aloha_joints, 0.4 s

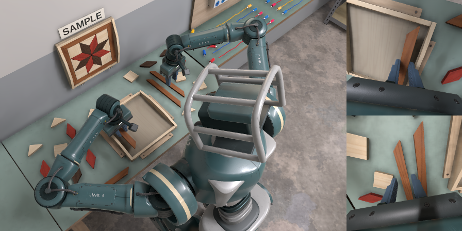R joints 116 41 -116 104 -72 78 -130, 452 -182 42, 0 0 -100, -12 99 0, 33. L joints 89 49 -78 121 -82 91 -105, 379 143 57, 1 -16 -99, -4 99 -16, 20. Torso joints 252. Base. Camera -122 422 1051, 36 -40 -84, -67 -74 6
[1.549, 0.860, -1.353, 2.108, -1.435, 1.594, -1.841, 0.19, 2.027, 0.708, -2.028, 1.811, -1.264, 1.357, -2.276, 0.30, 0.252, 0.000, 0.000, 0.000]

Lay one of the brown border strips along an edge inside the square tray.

[1.531, 0.871, -1.358, 2.130, -1.447, 1.583, -1.868, 0.10, 2.027, 0.708, -2.028, 1.811, -1.265, 1.357, -2.276, 0.30, 0.252, 0.000, 0.000, 0.000]
